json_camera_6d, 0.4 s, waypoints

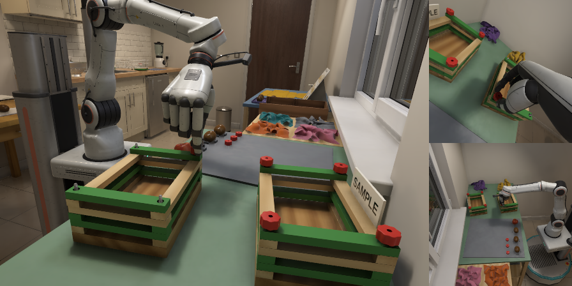R -43 3 654, -4 95 32, -26 30 -92, 5, tips 9 49 177, 31 87 179, 9 63 98, -14 59 88, -31 58 80. Base. Camera 347, 4 -95 -32
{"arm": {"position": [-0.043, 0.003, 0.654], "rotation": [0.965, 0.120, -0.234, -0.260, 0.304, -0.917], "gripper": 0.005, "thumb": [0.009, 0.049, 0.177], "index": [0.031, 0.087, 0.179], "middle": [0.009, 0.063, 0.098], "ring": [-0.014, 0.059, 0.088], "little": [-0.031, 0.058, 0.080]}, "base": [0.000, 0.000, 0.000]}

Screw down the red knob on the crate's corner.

{"arm": {"position": [-0.044, 0.002, 0.655], "rotation": [0.964, 0.116, -0.238, -0.263, 0.308, -0.914], "gripper": 0.001, "thumb": [0.023, 0.052, 0.175], "index": [0.022, 0.083, 0.177], "middle": [0.009, 0.063, 0.097], "ring": [-0.014, 0.059, 0.088], "little": [-0.031, 0.058, 0.079]}, "base": [0.000, 0.001, 0.000]}
